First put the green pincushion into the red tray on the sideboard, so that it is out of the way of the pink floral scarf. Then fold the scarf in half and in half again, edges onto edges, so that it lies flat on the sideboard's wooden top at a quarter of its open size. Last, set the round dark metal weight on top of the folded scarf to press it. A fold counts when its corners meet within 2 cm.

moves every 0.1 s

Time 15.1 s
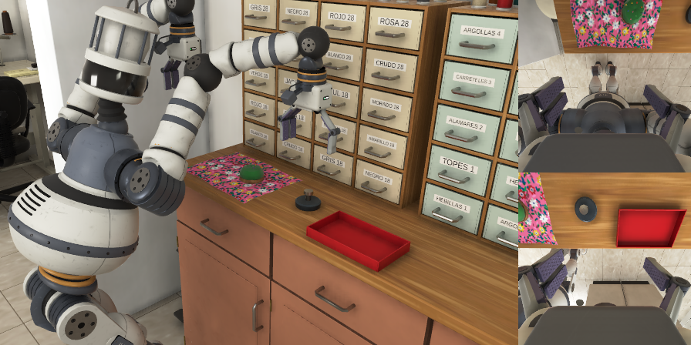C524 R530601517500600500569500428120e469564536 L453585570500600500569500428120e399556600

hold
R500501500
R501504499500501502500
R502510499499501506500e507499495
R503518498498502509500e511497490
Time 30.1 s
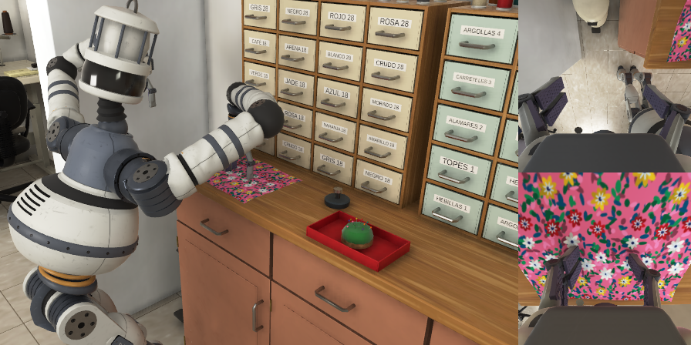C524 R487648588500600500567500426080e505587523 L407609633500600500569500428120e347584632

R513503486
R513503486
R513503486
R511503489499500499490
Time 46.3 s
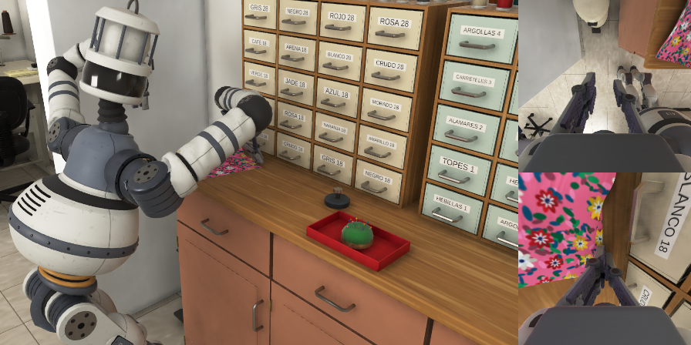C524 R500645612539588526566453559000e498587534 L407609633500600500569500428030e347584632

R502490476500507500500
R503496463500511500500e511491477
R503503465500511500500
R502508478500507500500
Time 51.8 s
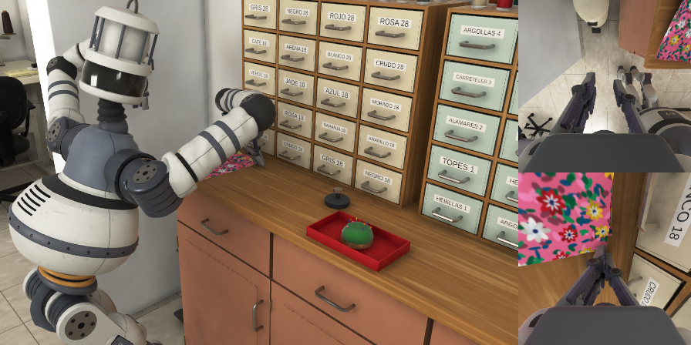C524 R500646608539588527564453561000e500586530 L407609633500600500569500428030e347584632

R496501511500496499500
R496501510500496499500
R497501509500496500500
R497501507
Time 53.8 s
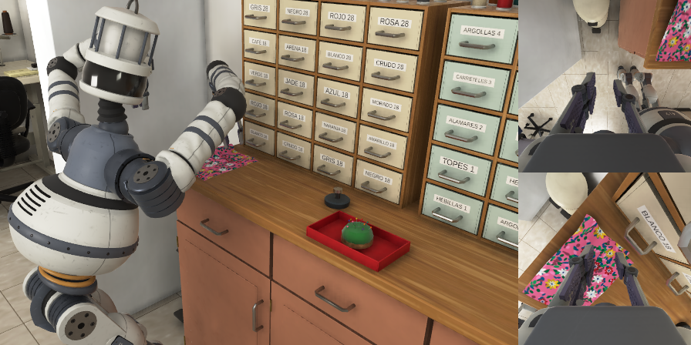C524 R480636623517597518599484496036e482586547 L407609633500600500569500428030e347584632

R487501517505531515507
R487501517505531516500
R487500517505530516505e491513510
R488501516505528515500
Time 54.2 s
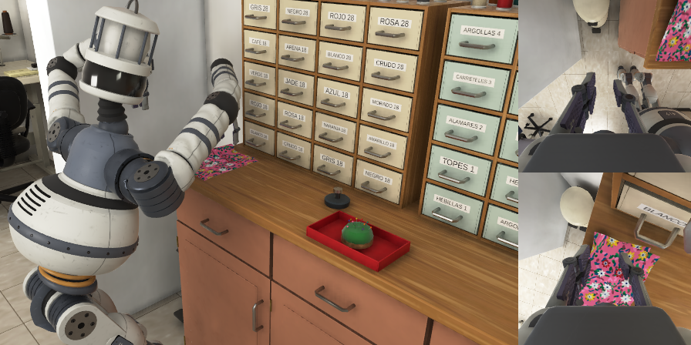C524 R474636631502598520587508452048e477590552 L407609633500600500569500428030e347584632

R489501515505526513500
R492501511504520510500
R494500507503513506500
R498500504501506503500
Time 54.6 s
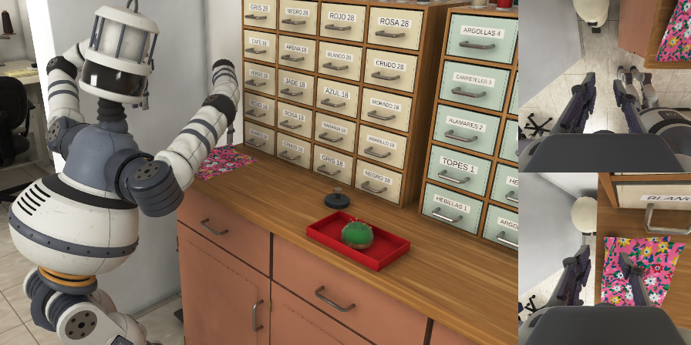C524 R471636634496597524571520433048e475592554 L407609633500600500569500428030e347584632

R499500502500502501503
hold
hold
hold
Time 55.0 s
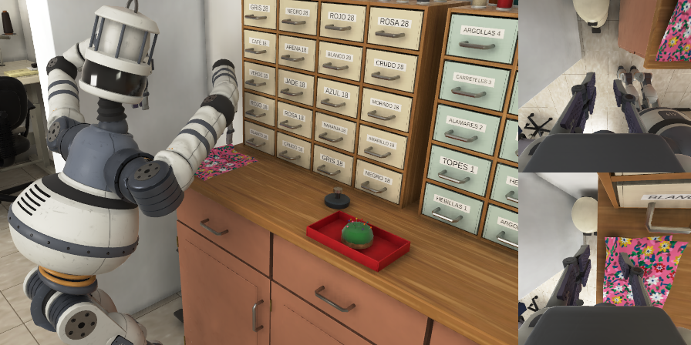C524 R471636635495597524571520432050e475593555 L407609633500600500569500428030e347584632

hold
hold
hold
R502505499499501497497
R504510499497502494495
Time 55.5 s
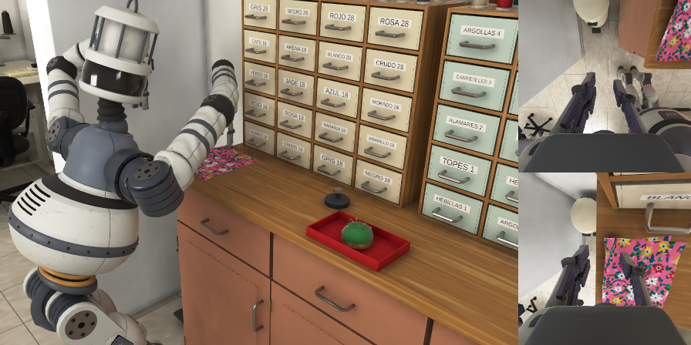C524 R471637635497597523571518432051e475593555 L407609633500600500569500428030e347584632

R504516499497503493500
R503519499497503494500
R502520499498502496500
R501517500
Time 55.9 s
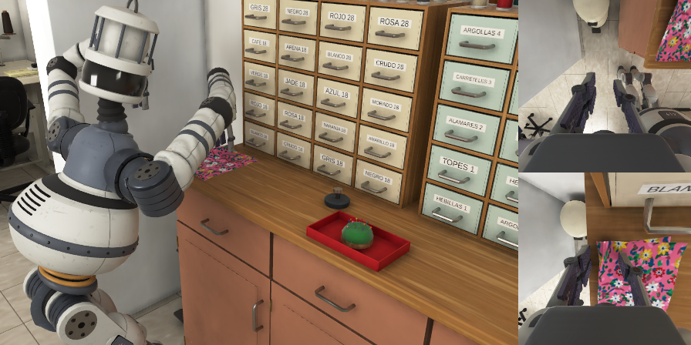C524 R472644634505598520569511429046e473595556 L407609633500600500569500428030e347584632

R500511500
R500504500
hold
R500502501500500500484
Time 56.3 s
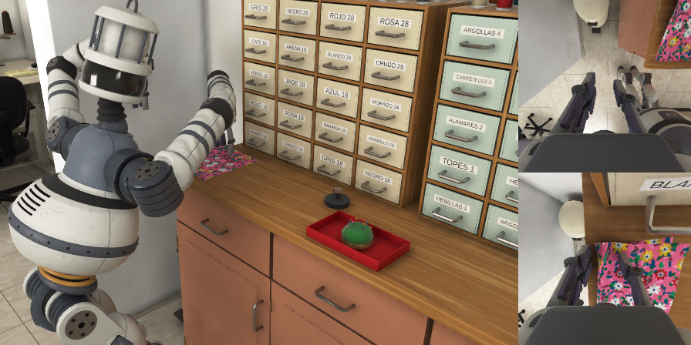C524 R472646634506598520569510429046e474595556 L407609633500600500569500428030e347584632

hold
hold
hold
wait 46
R499502501500499501490
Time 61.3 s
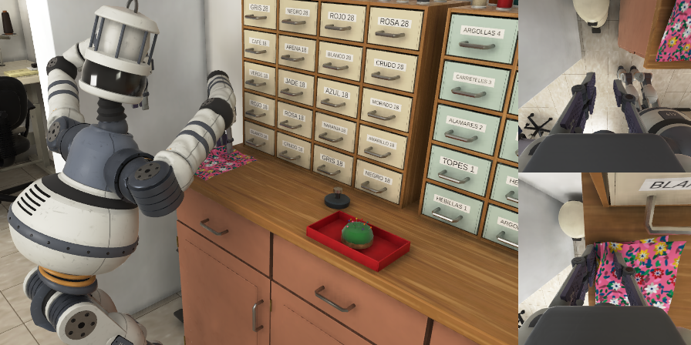C524 R473646634506598520569510429030e474595556 L407609633500600500569500428030e347584632

R499502501500499501490
R499502501501500501490
hold
R500502500500500500490
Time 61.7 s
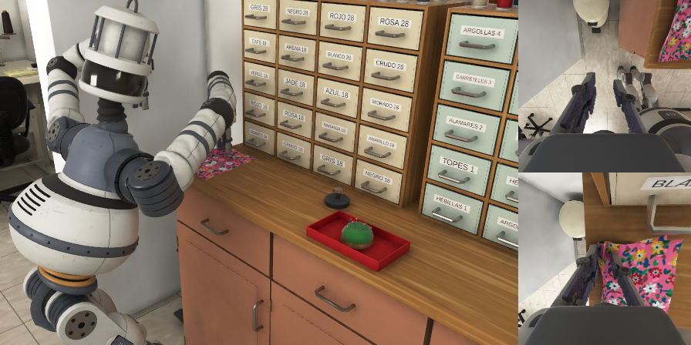C524 R472646634505598520569511429020e474595556 L407609633500600500569500428030e347584632

hold
hold
hold
R500501500500500500494
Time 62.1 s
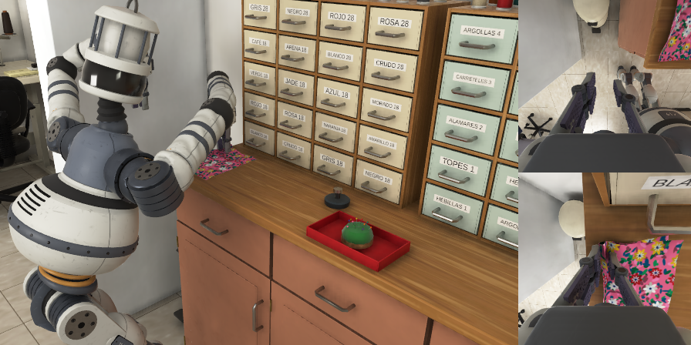C524 R472646634505598520570510429013e474595556 L407609633500600500569500428030e347584632

R500500500500500500494
R501500500500500500495
hold
R500500500
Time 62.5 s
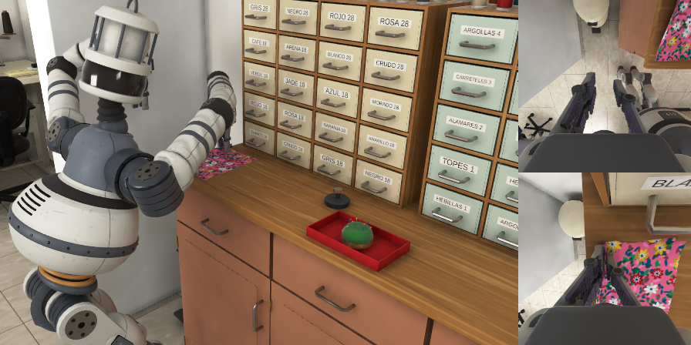C524 R472646634505598520570510429004e474595556 L407609633500600500569500428030e347584632

hold
hold
hold
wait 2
R499498502502500502500
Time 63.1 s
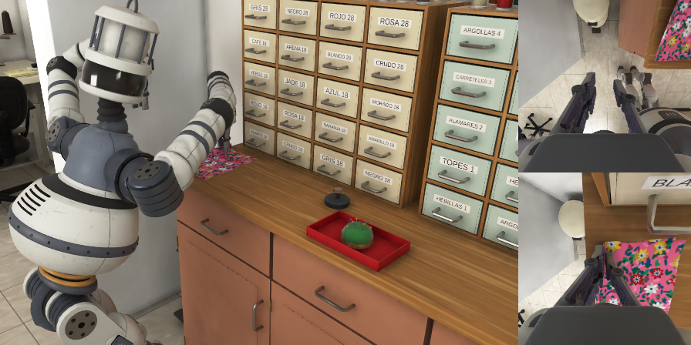C524 R472646634505598520570510429002e474595556 L407609633500600500569500428030e347584632

R497496504503500503500
R497496504503500503500
R496497504503500503500
R496499504503500503500
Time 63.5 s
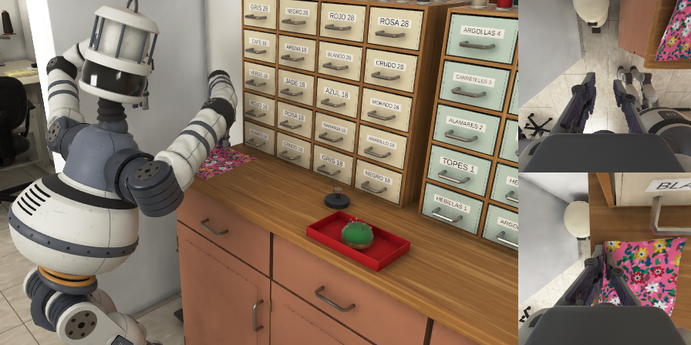C524 R471645636502597523569515429002e475595555 L407609633500600500569500428030e347584632

R496501504503500503538
R497502503502500502500
hold
hold
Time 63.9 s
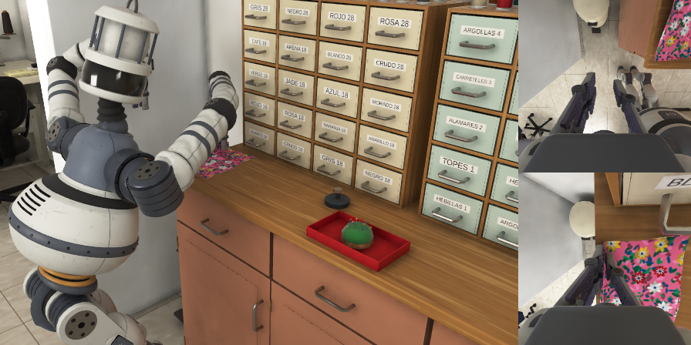C524 R470645637499597526569519430004e476595555 L407609633500600500569500428030e347584632

hold
hold
hold
hold
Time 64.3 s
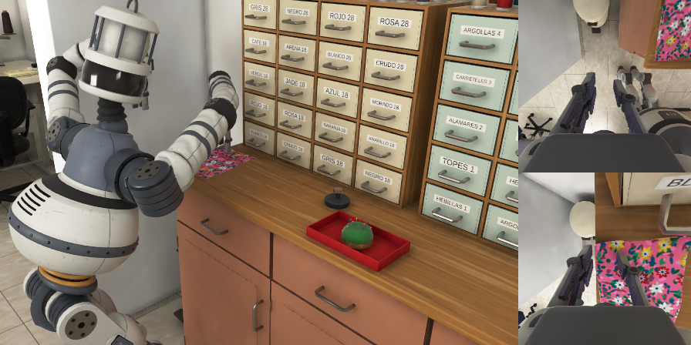C524 R470645637499597526569519430040e476595555 L407609633500600500569500428030e347584632

hold
hold
R501494499
R501486499
R501479496500497500500
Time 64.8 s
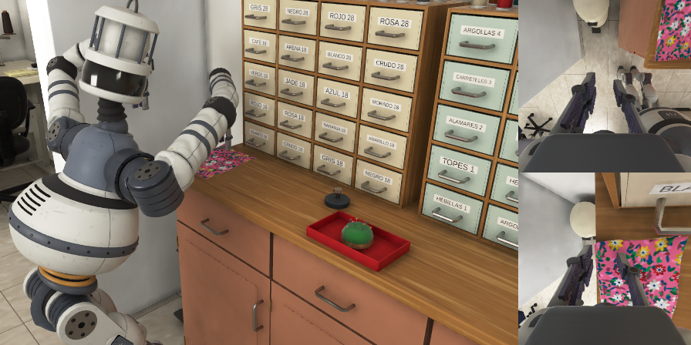C524 R470642636499597526569519430040e476594555 L407609633500600500569500428030e347584632

R500479493499492499507
R499485489498483498500
R498491487497475497513e506497497
R497496485496469496500e508501496
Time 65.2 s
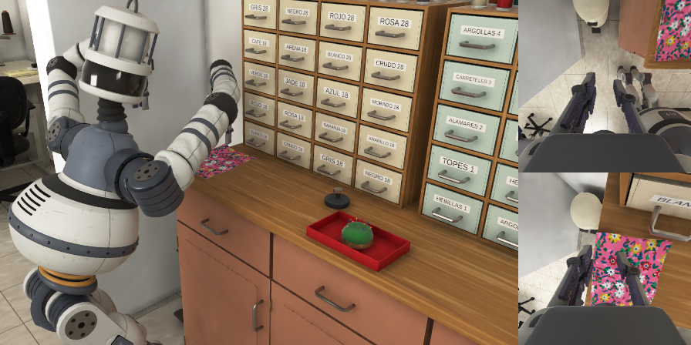C524 R470636632496597523584515449045e477591553 L407609633500600500569500428030e347584632

R497498484496468496518
R497499482496467495500
R497498482496467495506
R497498482495467496500
